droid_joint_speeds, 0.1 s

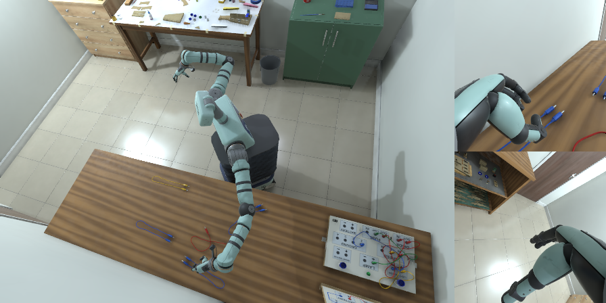R joints -62 56 99 122 132 -89 15, 244 -550 192, -1 -15 -99, 100 -1 -1, 81, tips 13 -10 103, 18 89 104, 3 90 105. L joints 26 78 27 49 127 -85 16, 523 666 111, 32 -53 -78, -92 -38 -12, 14, tips 14 -21 90, 14 -58 92, 5 -36 62. Torso joints 119. Base. Camera 236 829 1446, -6 -47 -88, -93 35 -13

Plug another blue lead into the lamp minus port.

[0.00, 0.00, 0.00, 0.00, 0.00, 0.00, 0.00, 0.00, 0.000, 0.000, 0.000, 0.000, 0.000, 0.000, 0.000, 0.000, 0.000, -0.06, -0.22, -0.34, 0.26, -0.56, 0.83, 0.69, 0.83, 0.000, 0.000, 0.000, 0.000, 0.000, 0.000, 0.000, 0.000, 0.000, 0.000, 0.000, 0.000, 0.00]
